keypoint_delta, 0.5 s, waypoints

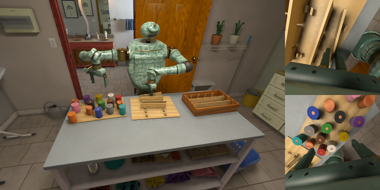R -309 460 880, 0 100 1, -90 -1 43, 110. L 88 623 1002, 0 100 0, -31 0 95, 16. Base. Camera 1492, 1 53 85, 100 -2 0

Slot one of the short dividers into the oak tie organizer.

R500500500 L501500500504500485494500516 B500500500
